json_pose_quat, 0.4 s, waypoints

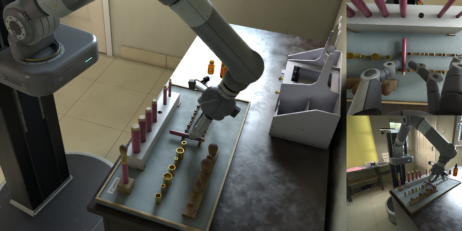R 534 133 62, -41 -10 -91, -17 99 -3, 20, tips 0 -23 176, 30 122 159, 0 20 178, -30 125 157. Base. Camera 893 -697 865, -36 68 -64, 87 49 3
{"arm": {"position": [0.534, 0.133, 0.062], "rotation": [0.212, 0.079, -0.973, 0.033], "gripper": 0.020, "thumb": [0.000, -0.023, 0.176], "index": [0.030, 0.122, 0.159], "middle": [0.000, 0.020, 0.178], "ring": [-0.030, 0.125, 0.157]}, "base": [0.000, 0.000, 0.000]}

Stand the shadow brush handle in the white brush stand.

{"arm": {"position": [0.535, 0.131, 0.036], "rotation": [0.214, 0.088, -0.972, 0.034], "index": [0.030, 0.126, 0.155], "middle": [0.000, 0.021, 0.178], "ring": [-0.030, 0.124, 0.156]}}
